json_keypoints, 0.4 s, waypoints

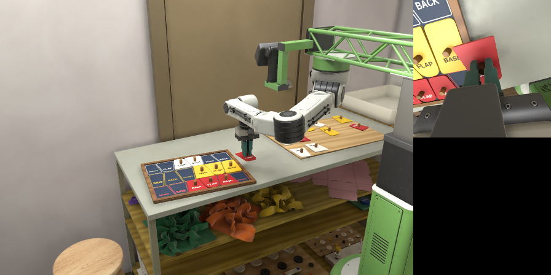R 480 287 77, 0 -1 -100, -17 -99 1, 12. Base. Camera -736 1030 762, 84 -38 -39, -42 -91 -3
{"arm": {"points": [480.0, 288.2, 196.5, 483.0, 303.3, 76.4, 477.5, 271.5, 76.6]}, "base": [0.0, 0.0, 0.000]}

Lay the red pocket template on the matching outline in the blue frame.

{"arm": {"points": [420.5, 348.5, 176.5, 422.6, 358.3, 56.5, 418.4, 338.7, 56.5]}, "base": [0.2, -0.1, 0.000]}
